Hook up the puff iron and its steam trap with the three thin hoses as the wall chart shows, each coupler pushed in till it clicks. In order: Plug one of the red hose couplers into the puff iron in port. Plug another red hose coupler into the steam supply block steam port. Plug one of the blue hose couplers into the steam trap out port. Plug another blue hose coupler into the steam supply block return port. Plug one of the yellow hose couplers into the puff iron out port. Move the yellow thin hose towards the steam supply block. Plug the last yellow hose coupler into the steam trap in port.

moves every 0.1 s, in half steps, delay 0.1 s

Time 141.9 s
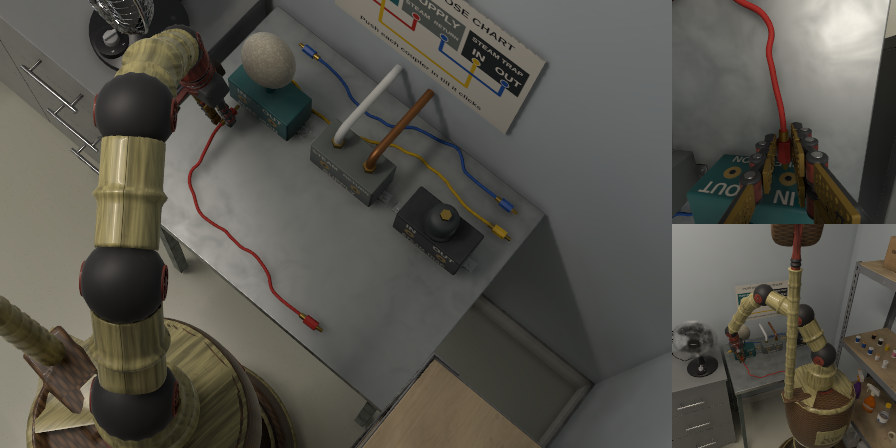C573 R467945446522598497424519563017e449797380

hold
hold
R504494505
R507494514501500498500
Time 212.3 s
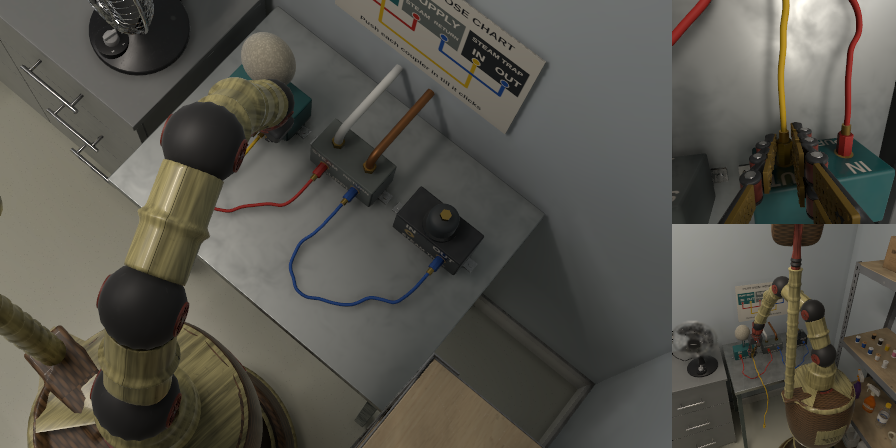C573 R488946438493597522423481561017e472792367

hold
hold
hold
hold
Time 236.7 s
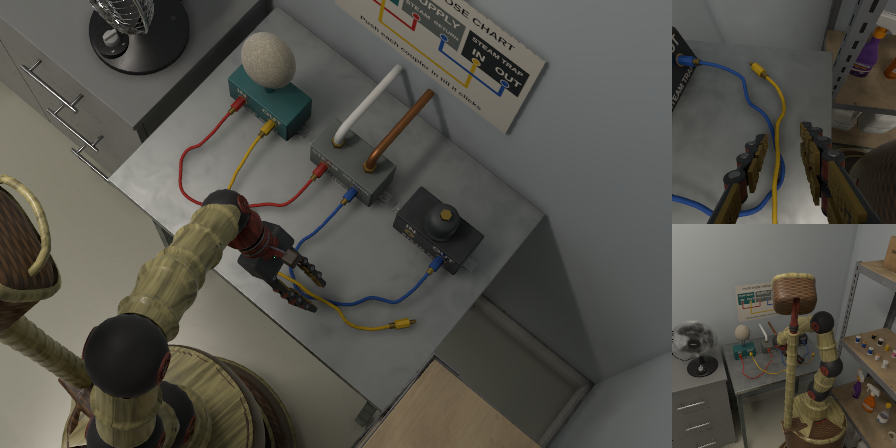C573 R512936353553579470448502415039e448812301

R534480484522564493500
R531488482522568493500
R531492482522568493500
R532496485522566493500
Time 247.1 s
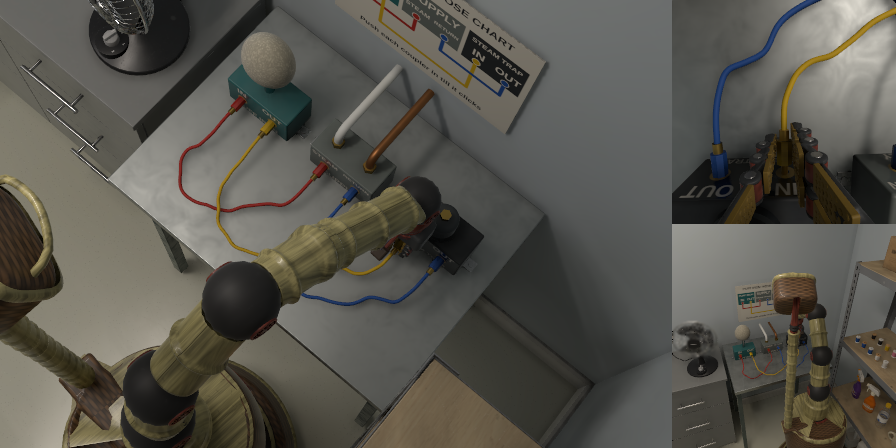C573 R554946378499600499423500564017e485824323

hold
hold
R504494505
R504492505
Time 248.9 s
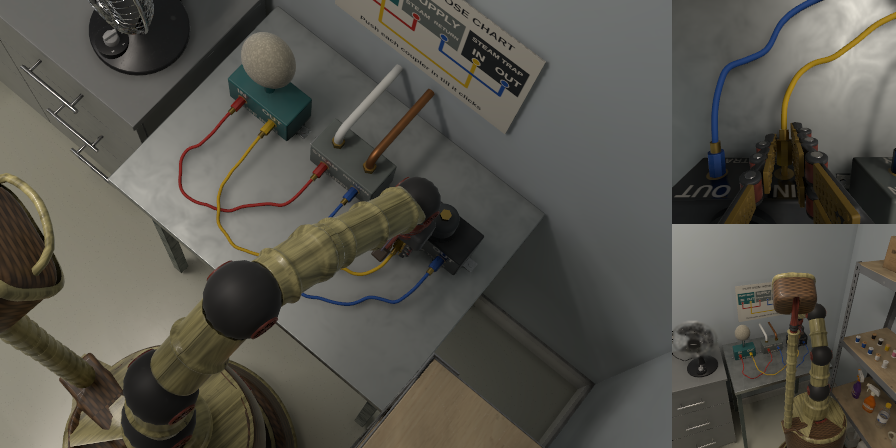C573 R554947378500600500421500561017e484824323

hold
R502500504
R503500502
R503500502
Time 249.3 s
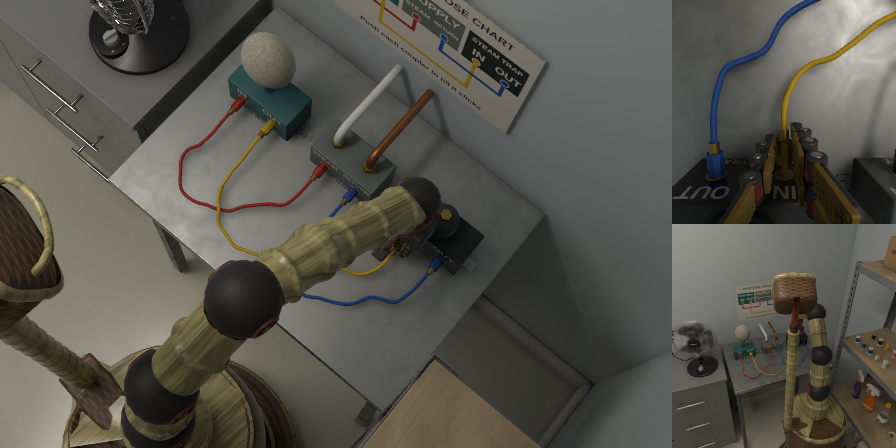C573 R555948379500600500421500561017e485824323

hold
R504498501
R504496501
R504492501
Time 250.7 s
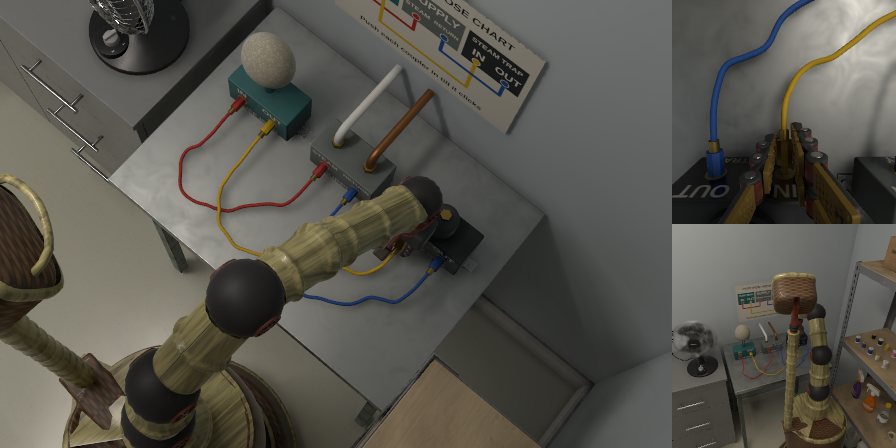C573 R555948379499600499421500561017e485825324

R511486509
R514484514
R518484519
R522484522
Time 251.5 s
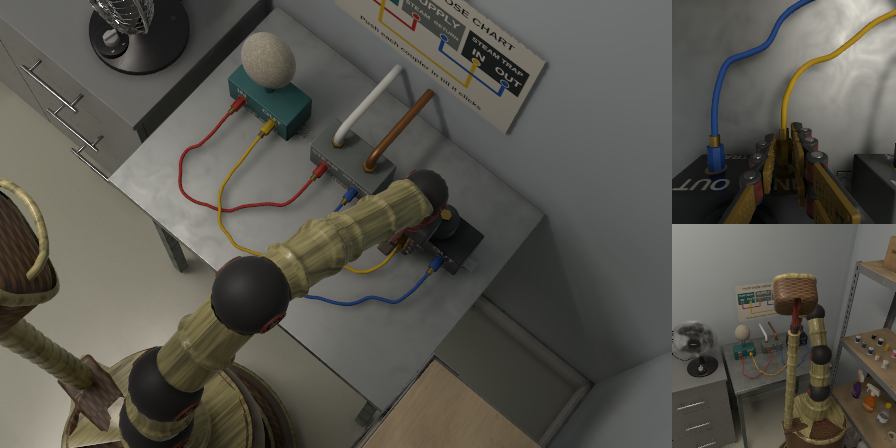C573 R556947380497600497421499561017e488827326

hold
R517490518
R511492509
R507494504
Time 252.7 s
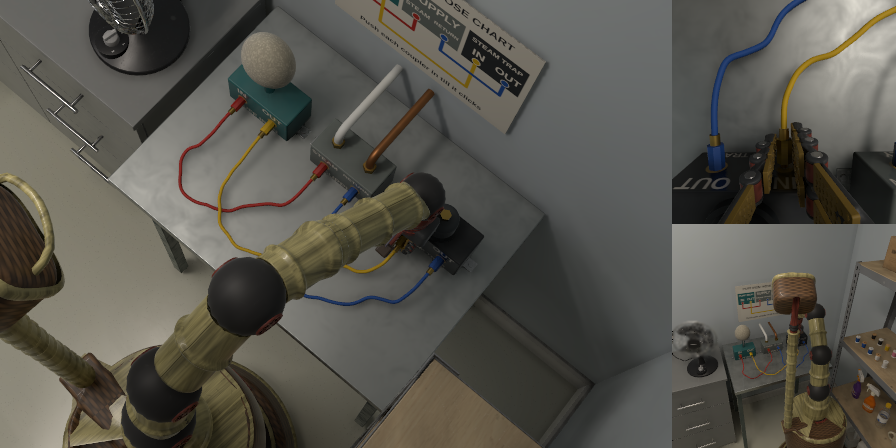C573 R556947380499600499421500561017e486825324

R513488513
R516486516
R518486519
R520486521
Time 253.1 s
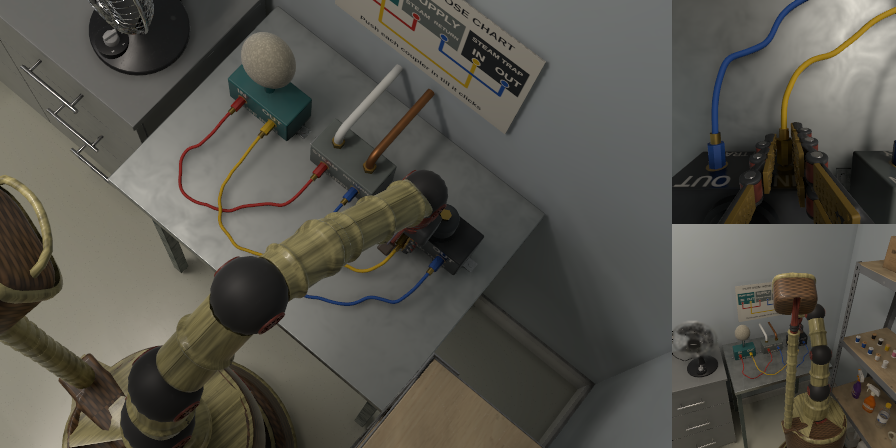C573 R556946380498600498421499561017e487826325

R517486518
R518486519
hold
R512488511
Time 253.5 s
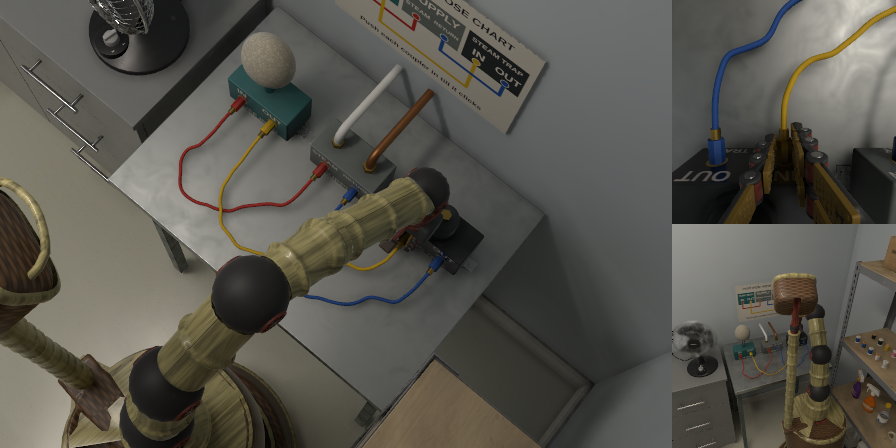C573 R557946381498600498421500561017e488827326

R504492501
R499494494
R494496491
R494496491
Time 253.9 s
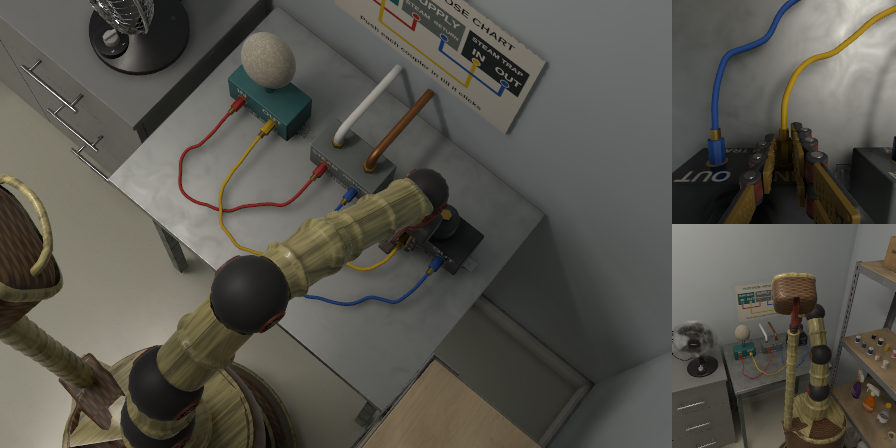C573 R557946381499600499421500561017e486825324

hold
hold
R496494492500500500522
hold
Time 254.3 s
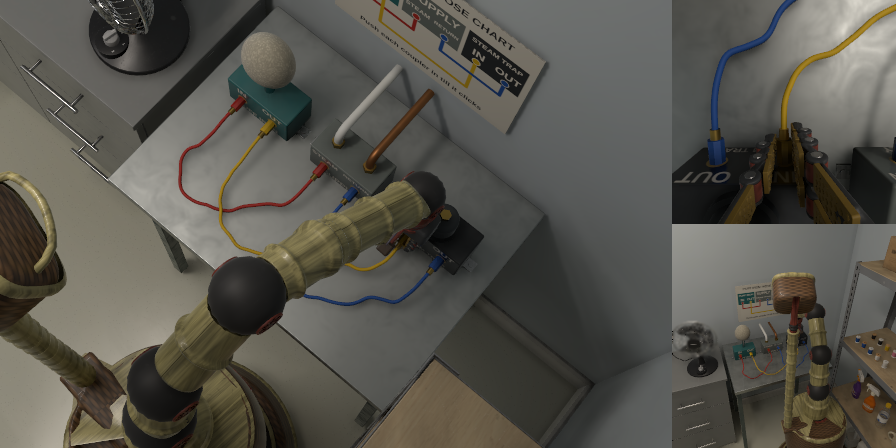C573 R557946381500600500421500561017e485825323

hold
hold
hold
hold
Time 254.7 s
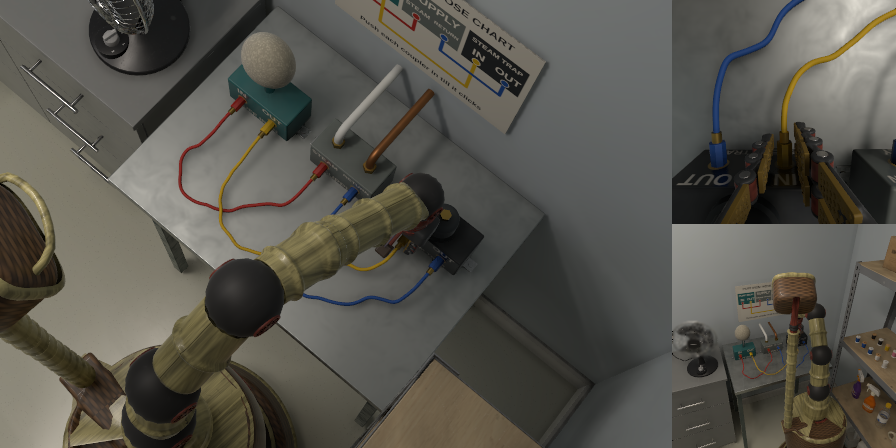C573 R556946380500600500421500561028e485824323

hold
R499498497
hold
hold
hold
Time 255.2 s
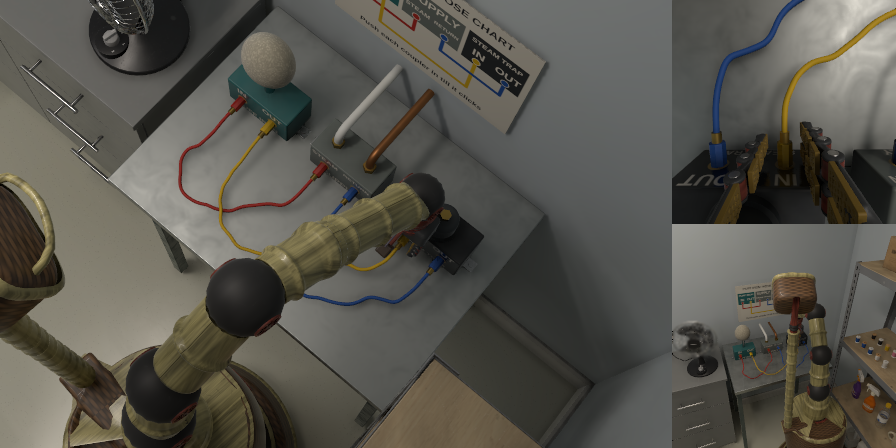C573 R556946380500600500421500561039e485824323

R494488494500500500540
R490478486
R481458475
R473440465
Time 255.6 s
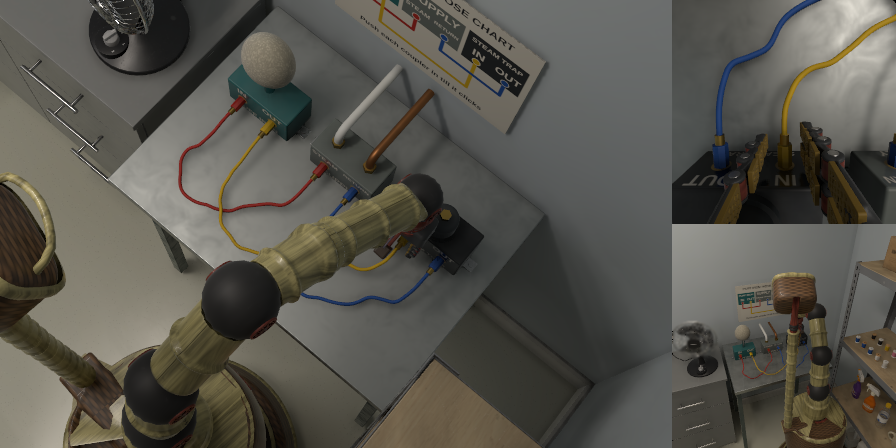C573 R555943378500600500421500561039e484823322

R462422456500502500500
R456412447
R449406439499504502500
R445406435499504502500
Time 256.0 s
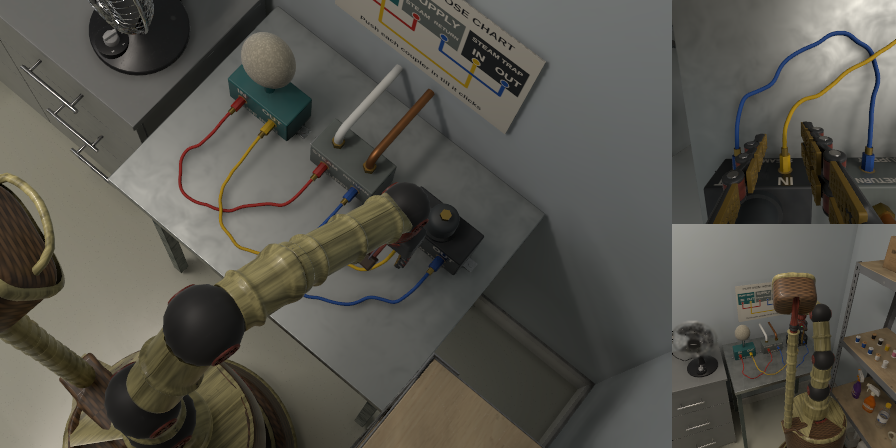C573 R545924367501600501422500563048e468814308

R447416436499504502500
R455426441
R463442454
R471456464498502503500
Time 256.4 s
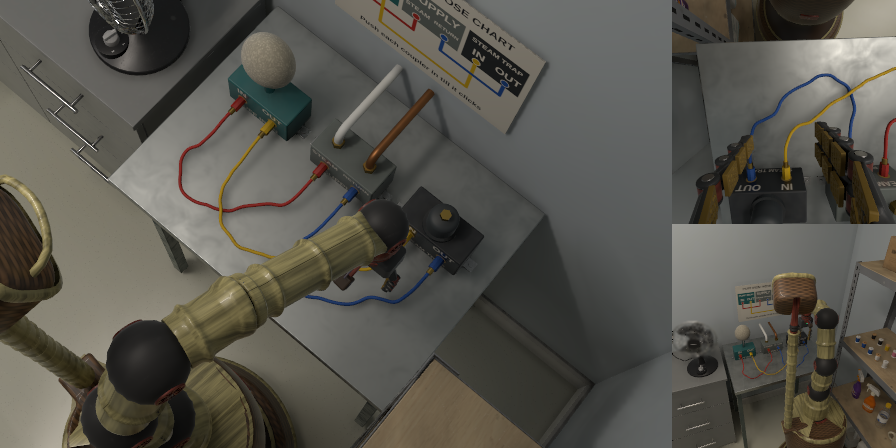C573 R536910356501600501423500564078e455811299

R481470475
R489478483
R494488491
hold
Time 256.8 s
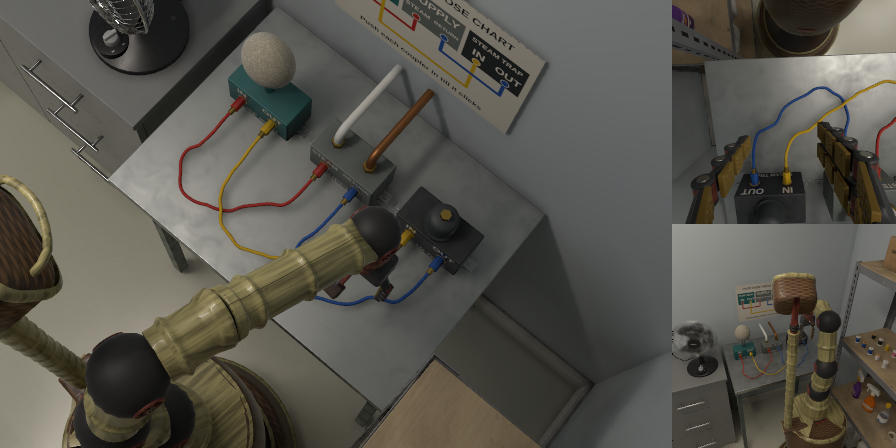C573 R532905352500600500424500565079e449810294

hold
hold
hold
R499498497
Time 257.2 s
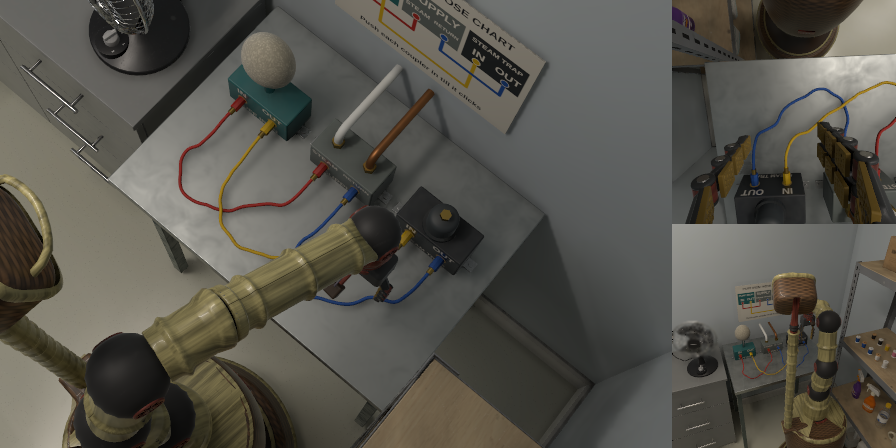C573 R532905351500600500424500565079e449810294

hold
hold
hold
hold
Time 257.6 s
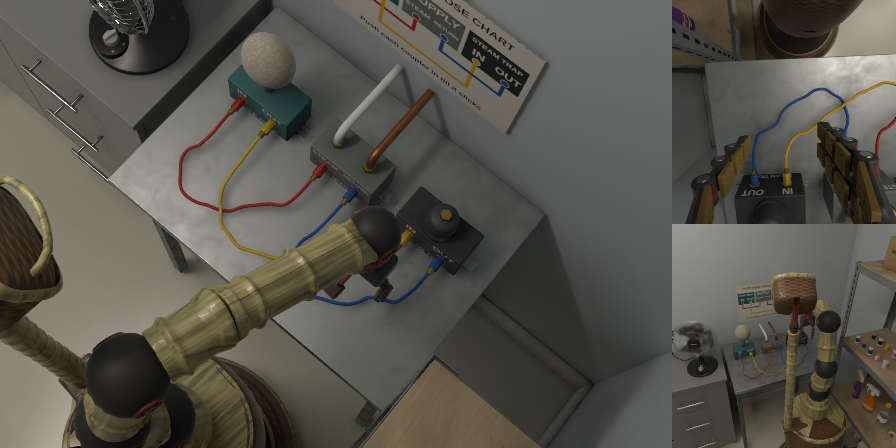C573 R532905351500600500424500565079e449810294

hold
hold
hold
hold
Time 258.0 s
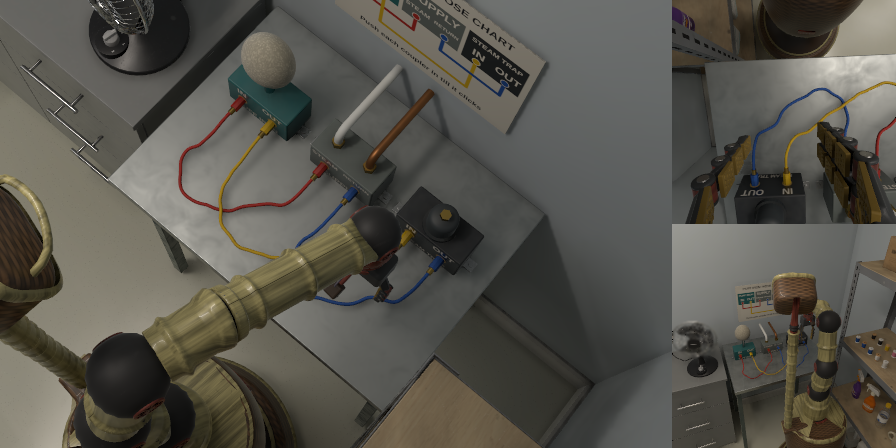C573 R532905351500600500424500565079e449810294

done
